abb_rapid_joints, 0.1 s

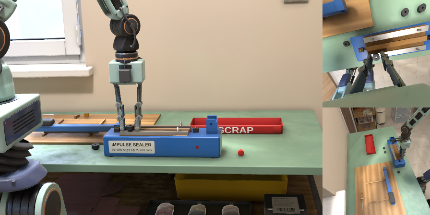R joints 33 33 -7 119 9 29 129, 358 -261 101, 0 1 -100, 6 -100 -1, 30. Torso joints 417. Base. Camera -1110 -613 504, 96 17 -23, 16 -99 -5
MoveAbsJ [32.9,33.5,-7.2,118.6,9.4,28.8,129.2], vmax, fine, tool0;
g_MoveTo 30.3;
Set_torso [416.9];
Set_base [0.0,0.0,0.0];

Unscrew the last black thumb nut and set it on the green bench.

MoveAbsJ [28.4,34.0,-12.3,118.4,14.7,29.6,142.3], vmax, fine, tool0;
Set_base [0.0,-0.1,0.0];
